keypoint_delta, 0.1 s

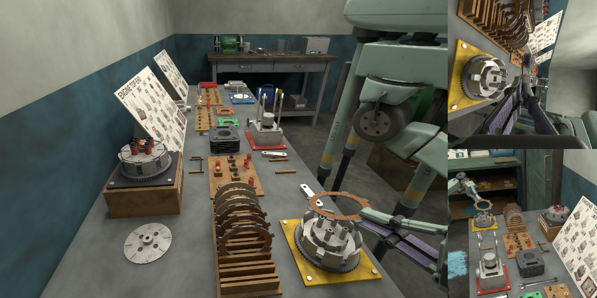R 247 278 245, -46 30 83, -13 -95 28, 3. Base. Camera 431, 0 51 86, 100 -1 0

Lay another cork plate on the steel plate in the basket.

R509540502496480505498488500 B500500500
